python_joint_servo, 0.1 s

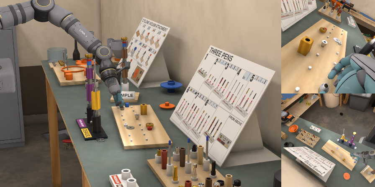R joints -20 73 -47 82 8 30 110, 553 -216 806, 31 -9 -95, -28 -96 0, 16, tips 14 19 91, 14 59 91, 5 37 62. Torso joints 578. Base. Camera 132 -1833 1339, 28 92 -28, 96 -29 -1
arm.servo_j([-0.355, 1.271, -0.821, 1.427, 0.131, 0.525, 1.920])
arm.gripper.move(0.016)
arm.move_thumb(0.014, 0.019, 0.091)
arm.move_index(0.014, 0.059, 0.091)
arm.move_middle(0.005, 0.037, 0.062)
torso.move(0.578)
base.move(0.000, 0.000, 0.000)

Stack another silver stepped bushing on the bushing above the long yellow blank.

arm.servo_j([-0.343, 1.305, -0.813, 1.405, 0.139, 0.513, 1.931])
arm.move_index(0.014, 0.059, 0.092)
arm.move_middle(0.005, 0.037, 0.061)
